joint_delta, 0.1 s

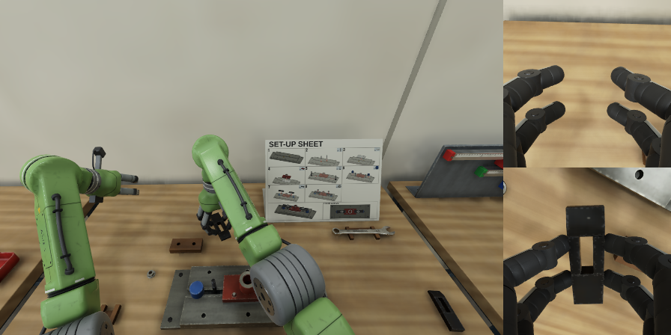R joints -30 37 54 25 65 -154 -22, 570 84 124, 0 0 -100, -45 89 0, 24, tips 18 -20 145, 18 20 145, -18 20 145, -18 -20 145. L joints 24 1 80 51 51 -107 106, 651 372 207, 71 -1 -71, 0 -100 0, 39, tips 18 28 146, 18 -28 146, -18 -28 146, -18 28 146. Torso joints 668. Base. Camera 122 0 651, 81 -2 -58, -2 -100 0

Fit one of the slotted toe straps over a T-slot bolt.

R491473527514539456393485t500520492i500472487m500472488r500528487 L500500500500500500500501t500500500i500500500m500500500r500500500 B500500500
